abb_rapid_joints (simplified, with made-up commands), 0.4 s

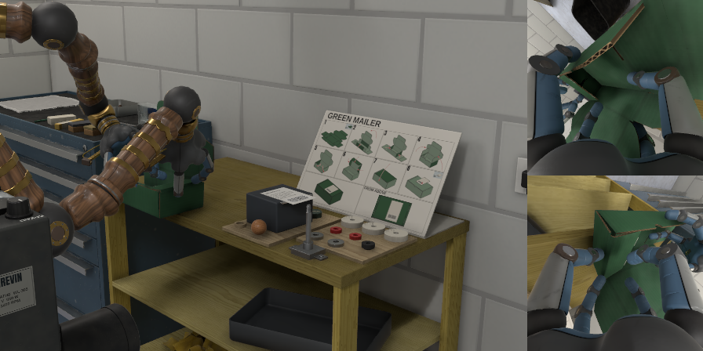R joints 17 21 -23 104 39 -95 -34, 732 -76 94, 32 55 -77, 48 60 63, 63, tips 0 -41 180, 38 3 172, -1 42 173, -41 0 179. L joints -27 87 125 83 -61 -93 -146, 752 110 49, 11 -74 -66, -11 65 -75, 74, tips 0 43 179, 93 6 180, 0 -50 179, -58 -15 181. Torso joints 402. Base. Camera -244 -1490 573, 64 72 -27, 74 -67 0
T_ROB_R: MoveAbsJ [17.2,21.2,-22.7,104.1,39.2,-94.6,-33.9], v10, fine, tool0;
T_ROB_R: g_MoveTo 63.3;
T_ROB_R: Set_thumb [0.0,-40.5,179.6];
T_ROB_R: Set_index [38.1,3.4,171.8];
T_ROB_R: Set_middle [-0.6,42.3,172.8];
T_ROB_R: Set_ring [-41.4,0.0,179.2];
T_ROB_L: MoveAbsJ [-27.5,87.1,125.4,82.6,-60.7,-93.5,-145.6], v10, fine, tool0;
T_ROB_L: g_MoveTo 73.7;
T_ROB_L: Set_thumb [0.0,43.0,178.8];
T_ROB_L: Set_index [93.0,5.9,180.0];
T_ROB_L: Set_middle [-0.4,-50.3,178.6];
T_ROB_L: Set_ring [-57.9,-14.9,181.3];
Set_torso [402.2];
Set_base [0.0,0.0,0.0];

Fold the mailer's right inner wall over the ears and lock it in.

T_ROB_R: MoveAbsJ [17.1,20.5,-23.1,105.1,38.1,-93.9,-34.4], v10, fine, tool0;
T_ROB_R: g_MoveTo 56.8;
T_ROB_R: Set_thumb [0.0,-39.8,179.4];
T_ROB_R: Set_index [34.1,3.4,171.8];
T_ROB_R: Set_middle [-0.7,35.1,173.0];
T_ROB_R: Set_ring [-41.0,0.2,179.1];
T_ROB_L: MoveAbsJ [-27.4,86.9,125.5,82.5,-60.4,-93.3,-145.9], v10, fine, tool0;
T_ROB_L: g_MoveTo 76.8;
T_ROB_L: Set_thumb [0.0,46.8,177.6];
T_ROB_L: Set_index [89.5,3.0,183.1];
T_ROB_L: Set_middle [-0.4,-50.2,178.7];
T_ROB_L: Set_ring [-50.9,-16.7,179.7];
Set_base [0.1,0.1,0.0];
